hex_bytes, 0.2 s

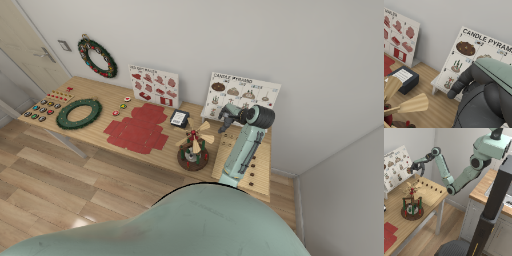R 142 588 467, -36 93 5, 12 -1 99, 45, tips 19 12 149, 20 100 150, 8 52 90, -13 48 79. Base. Camera 936, 0 80 60, 100 0 0

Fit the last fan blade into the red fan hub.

75983879086589C7909B3800800800800800800800800800800800800800800800
